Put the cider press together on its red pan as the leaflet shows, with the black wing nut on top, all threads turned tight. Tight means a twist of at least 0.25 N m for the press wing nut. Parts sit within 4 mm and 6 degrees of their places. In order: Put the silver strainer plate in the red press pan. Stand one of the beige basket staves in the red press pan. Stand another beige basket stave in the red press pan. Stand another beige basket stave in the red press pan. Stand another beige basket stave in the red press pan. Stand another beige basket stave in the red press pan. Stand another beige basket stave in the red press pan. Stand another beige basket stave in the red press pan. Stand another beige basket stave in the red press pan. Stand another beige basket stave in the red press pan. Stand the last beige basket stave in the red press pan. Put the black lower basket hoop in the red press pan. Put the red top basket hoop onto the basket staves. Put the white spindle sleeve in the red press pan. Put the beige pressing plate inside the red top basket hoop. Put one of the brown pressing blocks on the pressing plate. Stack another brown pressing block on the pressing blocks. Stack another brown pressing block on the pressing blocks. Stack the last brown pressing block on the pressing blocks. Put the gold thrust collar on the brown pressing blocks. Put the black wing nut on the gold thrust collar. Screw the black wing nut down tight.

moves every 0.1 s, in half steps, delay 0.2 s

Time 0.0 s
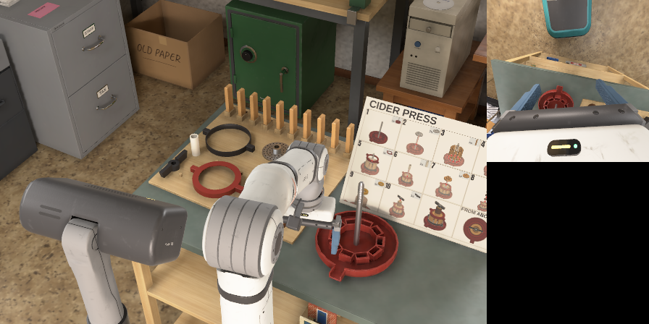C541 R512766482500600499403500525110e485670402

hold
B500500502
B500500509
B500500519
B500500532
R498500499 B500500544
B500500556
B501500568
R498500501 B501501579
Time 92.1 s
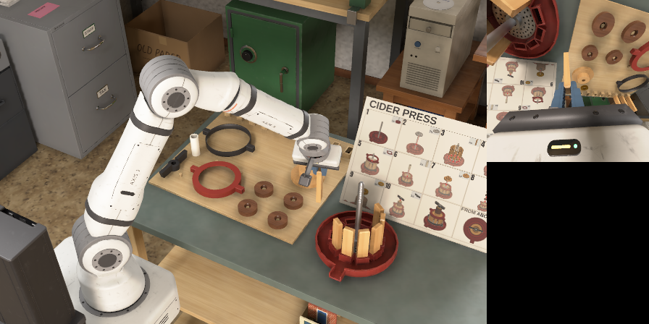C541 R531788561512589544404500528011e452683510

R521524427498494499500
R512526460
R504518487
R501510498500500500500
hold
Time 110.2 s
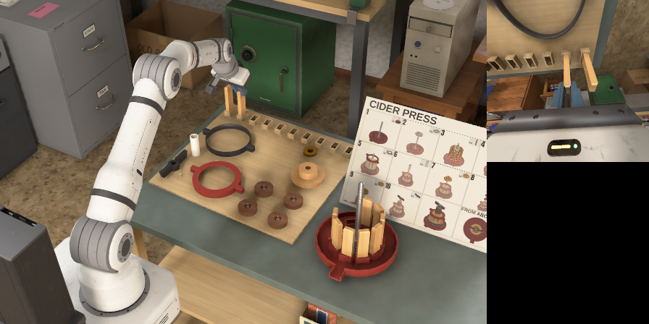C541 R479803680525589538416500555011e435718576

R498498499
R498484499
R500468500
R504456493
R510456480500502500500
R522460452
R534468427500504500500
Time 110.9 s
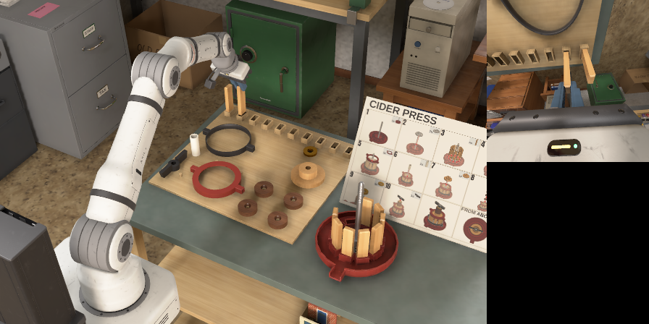C541 R480796679525589538416500555011e434714574

R544476407499506502500
R548484401499508502500
R548490399498508499500
R549492398498506499500
R549492398498506499500
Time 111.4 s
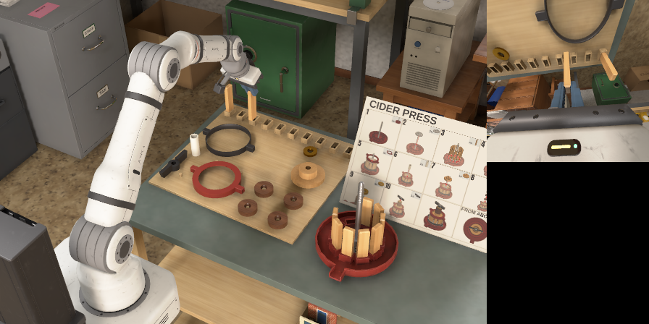C541 R491791654527589537420500559011e437699560

R549494398500506500500
R549496398500506500500
R549496398500506500500
R549496398498506499500
R548496399498506499500
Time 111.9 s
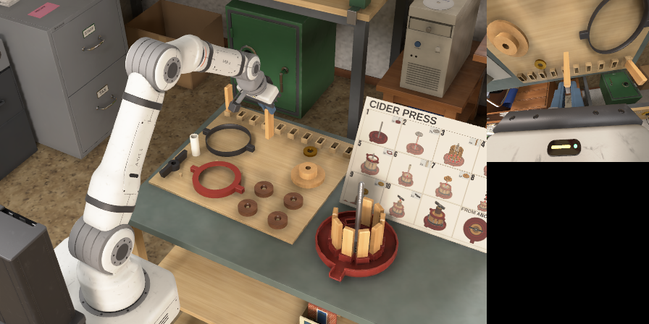C541 R503789631528589536422499563011e440690545

R548496399498508499500
R549496398500508500500
R549496398500506500500
R551496398500506500500
R550496400498506499500
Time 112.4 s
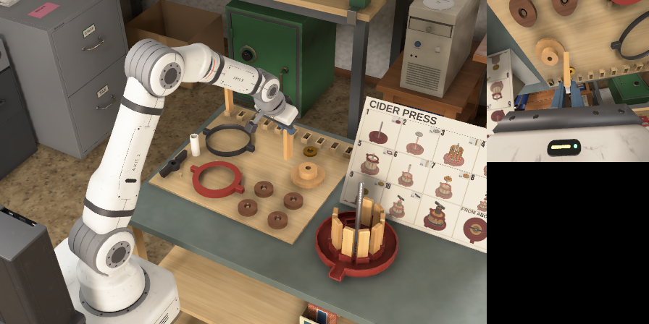C541 R515788606530589534426499567011e442684532

R548496399498506499500
R549496398498508499500
R549498398500508500500
R548498399500506500500
R548502399500506500500
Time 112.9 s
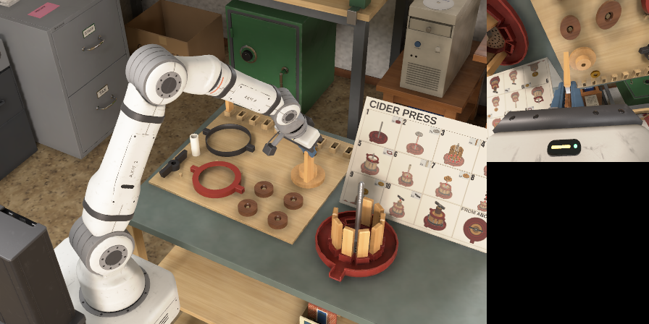C541 R528788578532589532430499572011e444681521

R549504398498506499500
R548508399498506501500
R543516410500506500500
R536522427500506500500
R522524454
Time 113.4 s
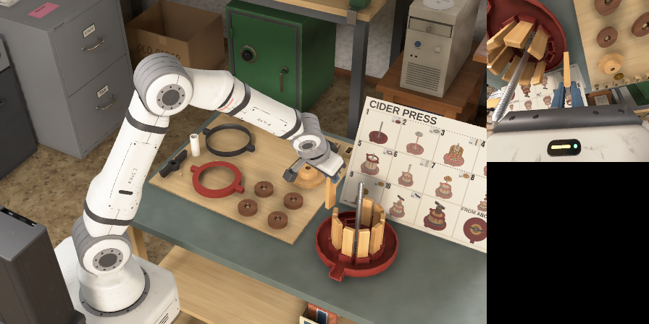C541 R540790554533589531434499575011e449682512

R510520480
R502514494
hold
hold
hold
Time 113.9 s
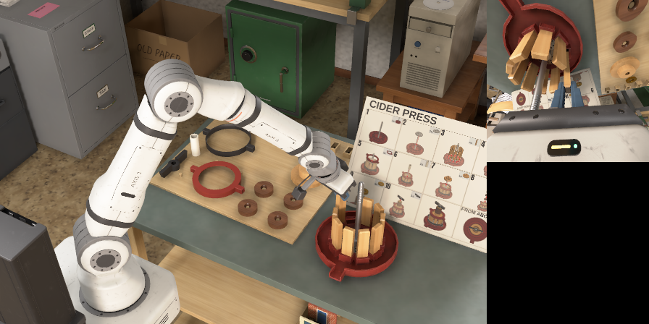C541 R542794550534589530434499575011e452683511

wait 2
R499506502501500498500
R499512502
R499518502501500498500
R500518500
R500522500
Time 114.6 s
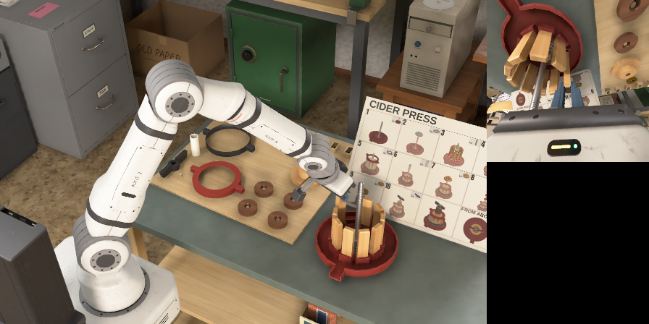C541 R542796550535589530434500575011e453684511

R501526498
R500524500
R500516500
R500508500
hold
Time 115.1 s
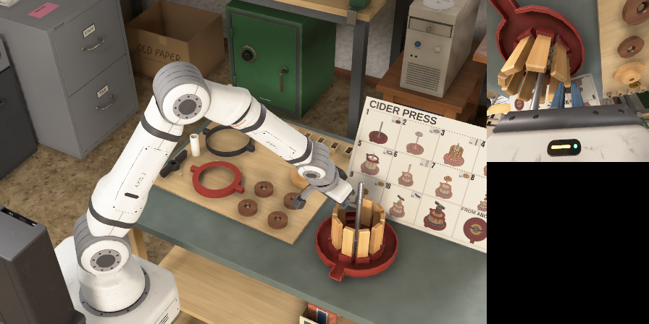C541 R542801550535589530434500575011e456686512

hold
R500500500498500499512
hold
hold
hold
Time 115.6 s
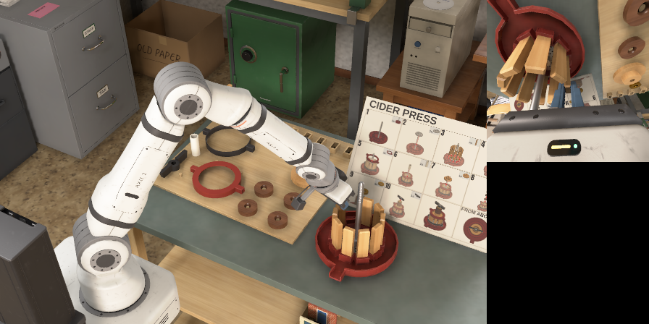C541 R542802550535589530434501575020e456686512

R500498500
R500484500
R499468502
R492456512
R483458528502498501500
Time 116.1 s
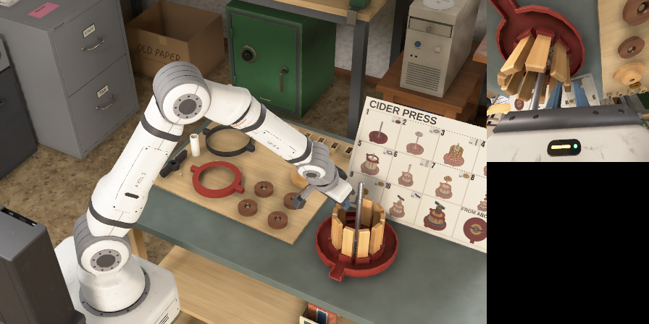C541 R542798550535589530434501575023e455685512

R469466557500496500500
R457474583500494500500
R448482599500494500500
R445488603500494500500
R445492603500494500500
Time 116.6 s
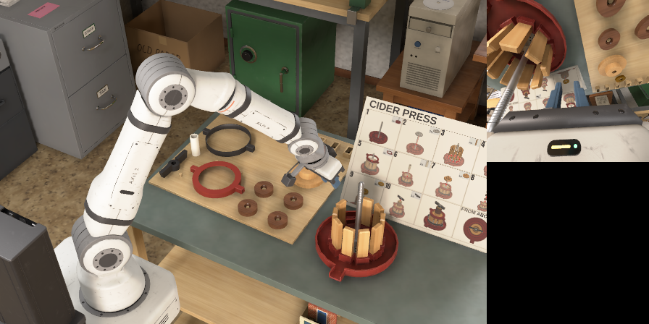C541 R532791568534589531432501573023e447682516

R444496605502494501500
R444498605501494502500
R444498605501494502500
R444498605500494500500
R444498605500494500500
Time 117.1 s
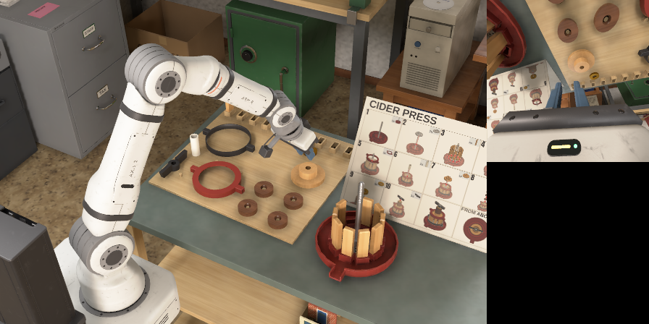C541 R520790591532589532428500570023e442682526

R442498604500492500500
R444498605502492501500
R445498603502494501500
R445498603501494502500
R444498605499494502500
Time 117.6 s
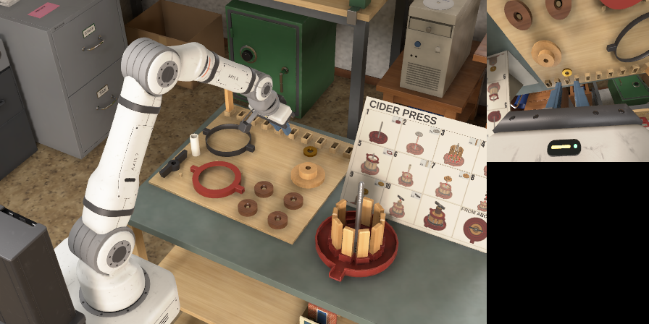C541 R504789620530589534425501566023e439686538

R444498605500494500500
R444498605502494501500
R443498602502492501500
R445498603502492501500
R444498605500494500500
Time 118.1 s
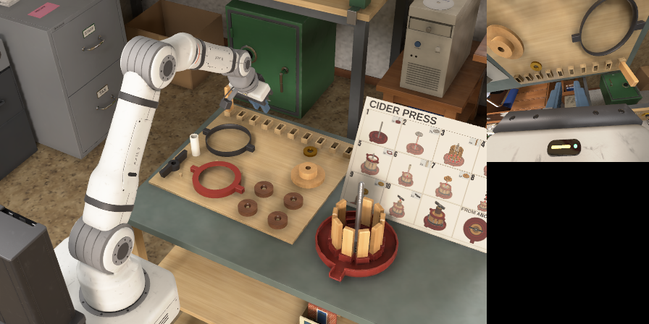C541 R491789646528589535421500561023e436692552

R444500605500494500500
R444502605500494500500
R445504603502492501500
R446508601502494501500
R450516592502494501500
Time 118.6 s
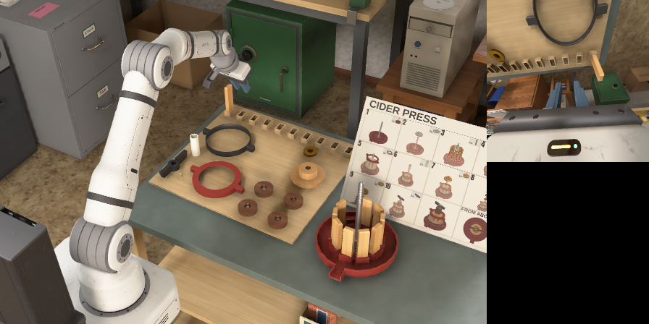C541 R477789672526589537418500557023e432704567

R456524579
R473526550500496500500
R487522523
R498512506
hold
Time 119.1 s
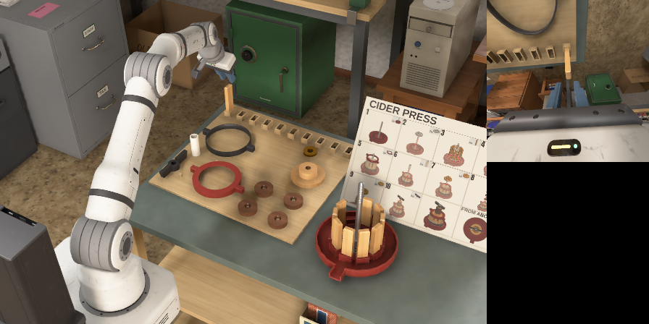C541 R469795686525590537416500555023e429718578

hold
hold
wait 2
R500510500
R500520500
R500532500
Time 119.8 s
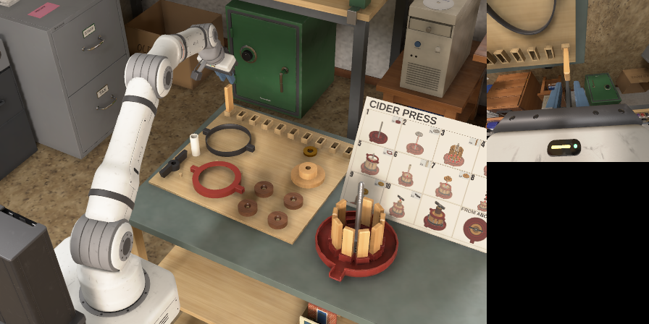C541 R469796686525589538416500555023e430718579

R500534500
R500528500
R500518500
R501508498
R501504498
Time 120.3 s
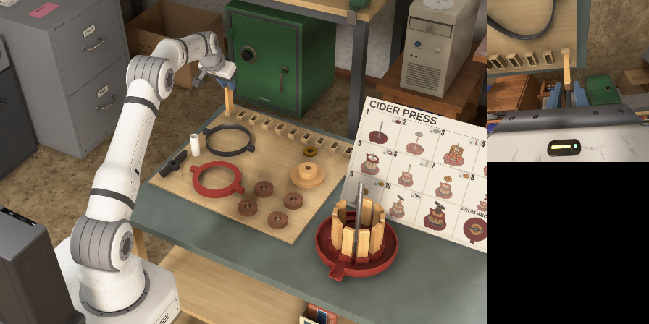C541 R469802687525589537416500555023e430721580

hold
hold
R500498500500500500477
hold
hold
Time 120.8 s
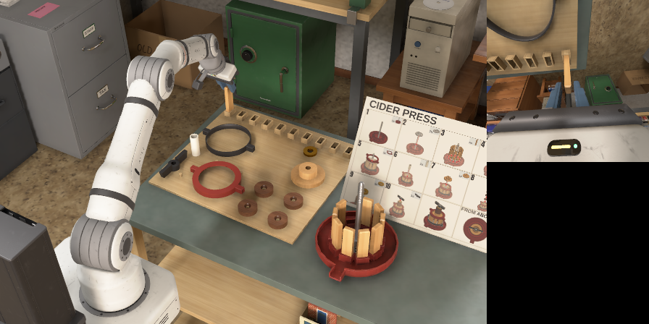C541 R470803686525589538416500555021e430721580

hold
hold
hold
R498490499
R498474499
R502460494500502500500
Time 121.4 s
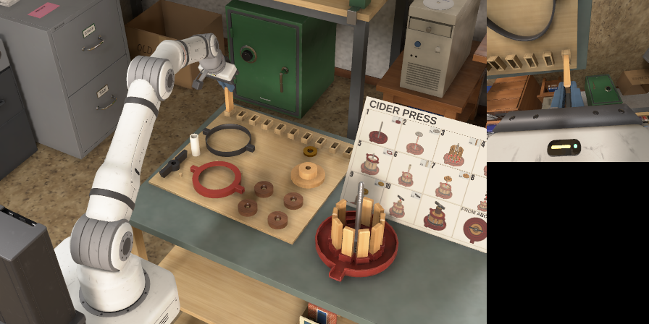C541 R469802686525589537416500555011e430721580

R509454484500504500500
R523456463500508500500
R540464435500512500500
R555474412500516500500
R563482400500520500500
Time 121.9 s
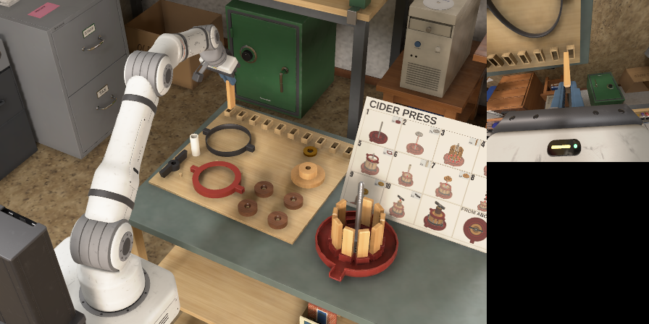C541 R474793680526589536419500559011e431712574

R561488397500520500500
R561490397498520499500
R563492398498520499500
R563494398498520499500
R561496397500520500500
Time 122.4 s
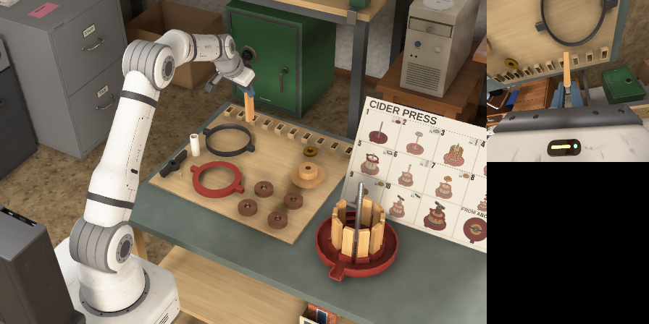C541 R489790654532589532430500572011e434698559

R561496397500520500500
R562496395500520500500
R563496398498520499500
R561496397498520501500
R561496397500522500500
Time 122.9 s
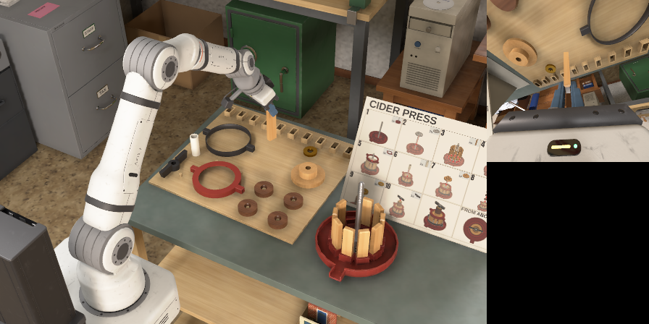C541 R506789626538589525445500583011e438690546

R562496395500522500500
R562496395498520499500
R563496398498520499500
R563496398500520500500
R561496397500520500500
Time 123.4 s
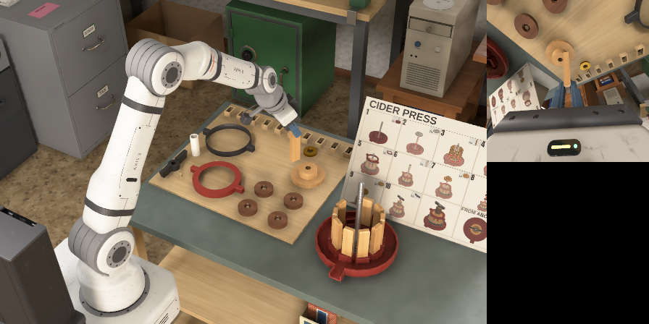C541 R520788602541589518459500591011e442686535

R561494397500520500500
R561498397498520499500
R561498397498520499500
R561500397498520499500
R561502397500520500500
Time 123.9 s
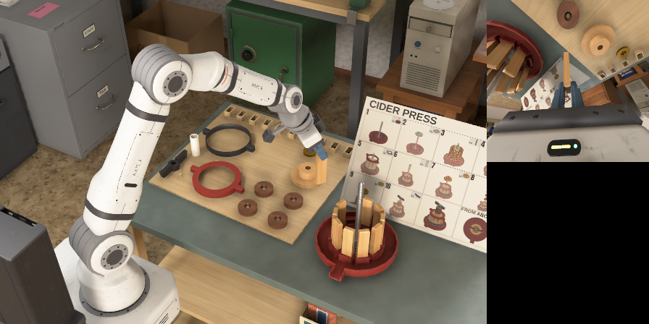C541 R537788574544589510477500597011e447684526

R558510402500520500500
R553520411500518500500
R538524436498514499500
R521524464
R508518488
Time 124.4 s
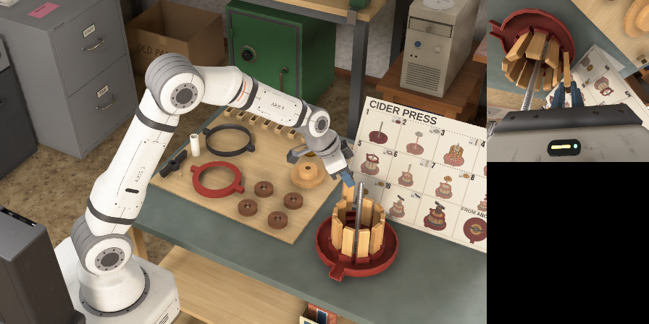C541 R550792553544590504491500600011e454686519

hold
hold
hold
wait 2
R499508502
R499518502501500498500
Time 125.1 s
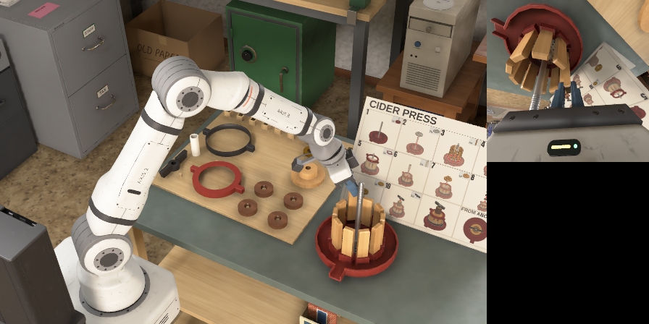C541 R550793552545589503491501600011e455687519

R500528500
R500528500
R500528500
R500524500
R500516500
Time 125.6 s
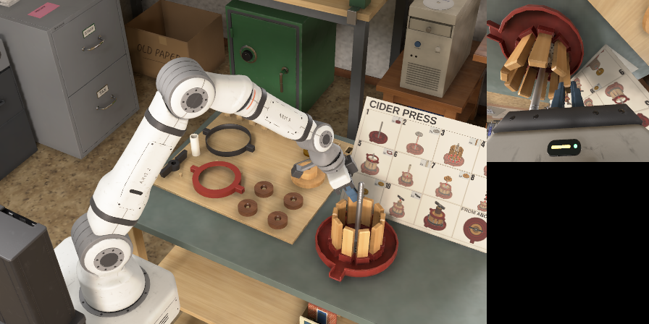C541 R550800552545589503491501600011e458689520

hold
hold
R500500500500500500519
hold
hold
hold
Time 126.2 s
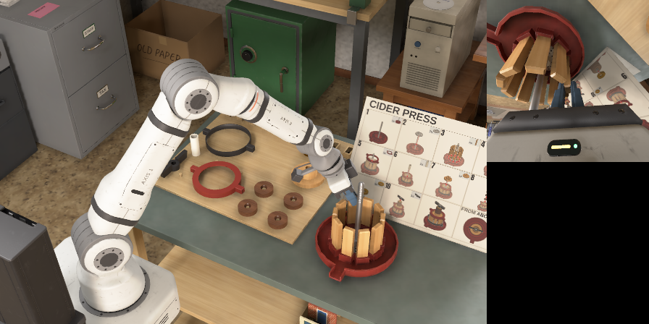C541 R550801552545589503491501600016e459690521

hold
hold
R498496499
R498484499
R498470501
R493460508500502500500
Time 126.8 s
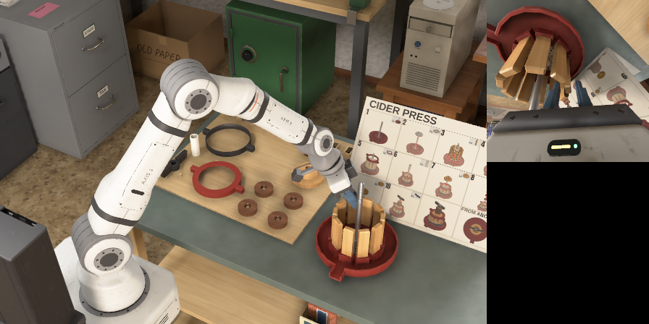C541 R550801552545589503491501600030e458689520

R482462520499504502500
R460474543499508504500
R442488564499512504500
R428500577499514504500
R424506582501514504500
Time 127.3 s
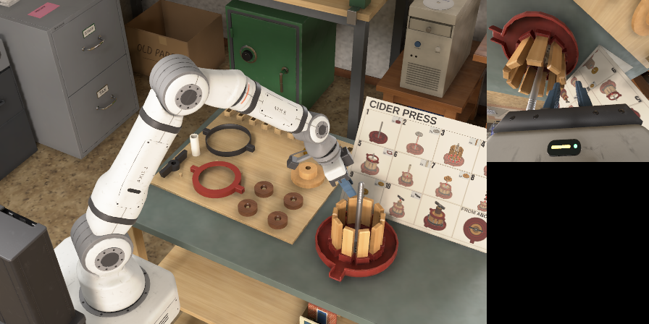C541 R543793560544590501497501600030e452686523

R422510581500514506500
R422514581500514506500
R424516582500514506500
R424518582503514505500
R423518584503514505500
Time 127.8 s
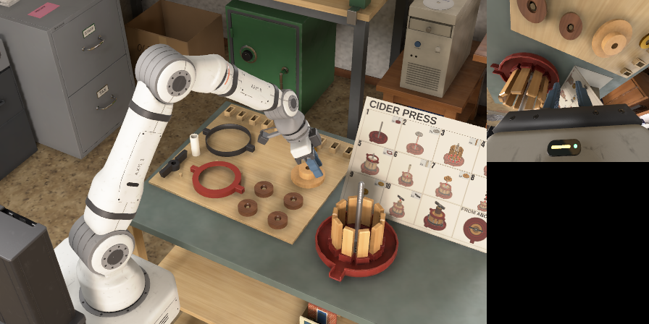C541 R526795578540591496508501600030e445686533

R421516583500514506500
R423516584500514506500
R422518581502516507500
R422516581503516505500
R422516581503514505500
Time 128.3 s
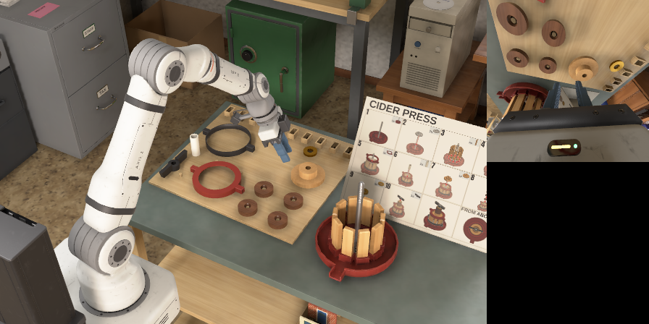C541 R507800599536593491521501598030e440690546

R424516582503514505500
R424518582502514507500
R423516584502514507500
R423516584503514505500
R423516584503514505500
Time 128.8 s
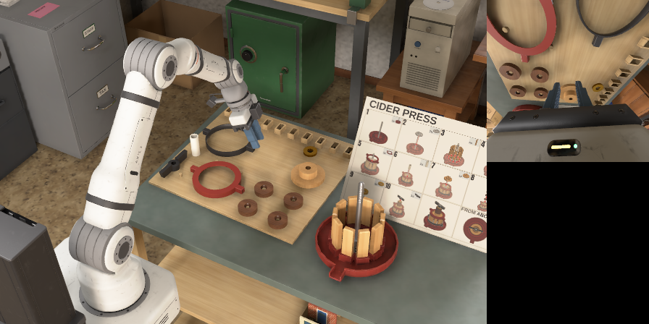C541 R485804622530595488534501594030e435698559

R421518583503514505500
R421520583503514505500
R423522584503514505500
R424524582503514505500
R426528581503514505500
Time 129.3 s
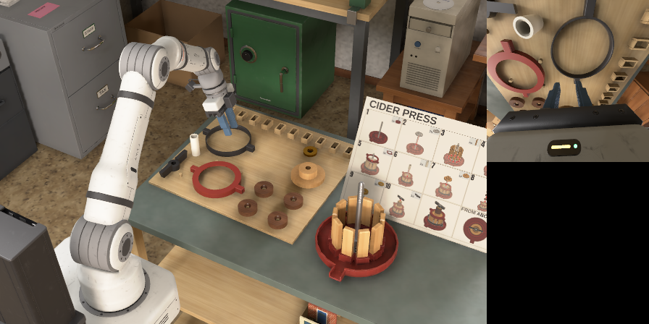C541 R468808641525596487545501589030e428709573

R434532570503512503500
R445536559503510503500
R467532536
R485526516502504501500
R497514503502502501500
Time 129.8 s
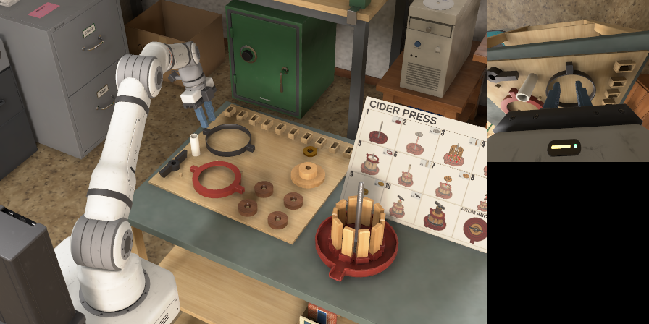C541 R451817660521597486554501584030e422724584

hold
hold
hold
hold
R501508498
R501518498
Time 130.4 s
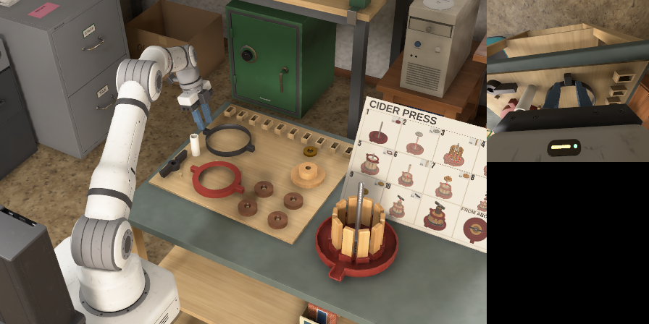C541 R450819660520597486555500584030e422725584

R501528498500498500500
R500530500
R500526500
R500516500
R500506500
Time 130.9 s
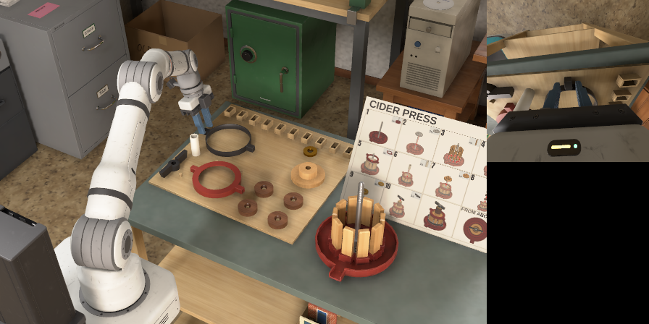C541 R450824660520597486554500584030e423727586

hold
R500500500
hold
hold
R500500500500500500470
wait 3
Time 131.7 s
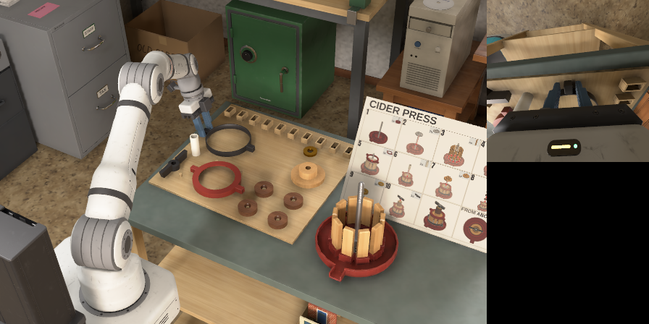C541 R451826660520597487554500584029e423728586

hold
hold
R500490500
R500474500
R507448492
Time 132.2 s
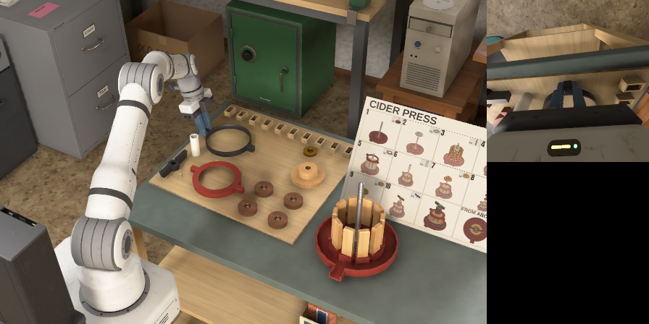C541 R450826660520597487554500584015e423728586

R515424477
R529414458
R542418441
R552430428
R559440419
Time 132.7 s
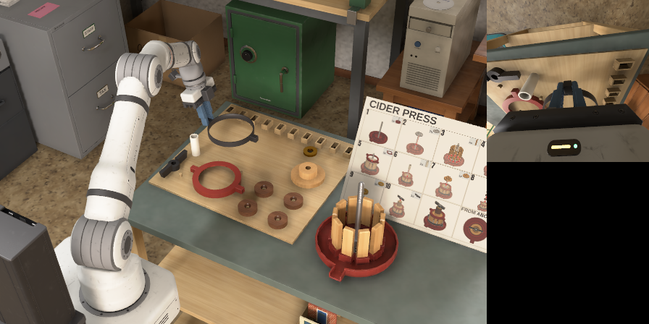C541 R456809653520597487554500584015e424714578

R560446415
R562450416
R563454414
R565458413499498498500
R565458413
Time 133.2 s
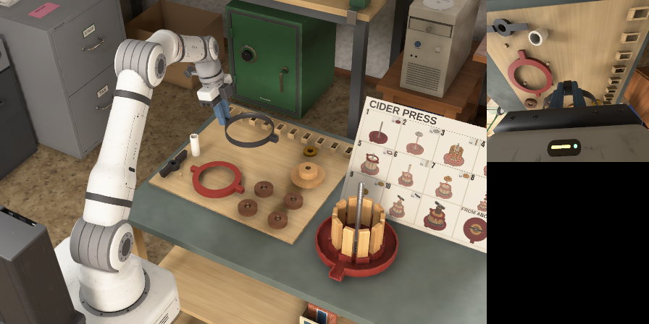C541 R471796632520597487554500584015e430698562

R563458412
R563458412
R563458412
R565458415
R565460415
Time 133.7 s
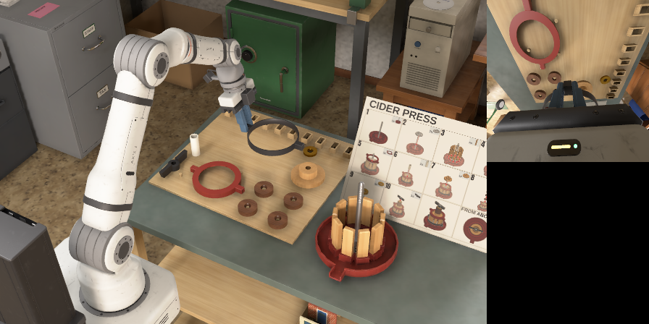C541 R487786610520597488553500585015e433688546

R565460413
R563458412
R563458412496498499500
R563458414
R565460415
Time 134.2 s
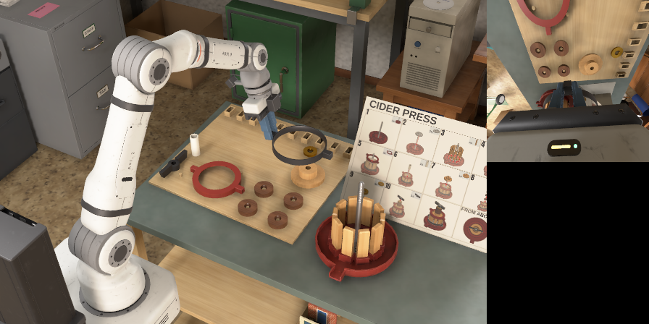C541 R504776586520597487552501585015e435682532

R565462413499500498500
R566468411
R566478409
R566496411
R565520413499500498500
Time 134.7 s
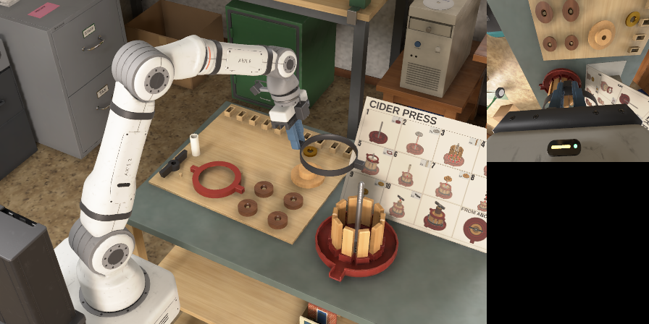C541 R519769566520597487552500585015e438679522

R555548425
R544576442
R528590460
R517592478
R507574490
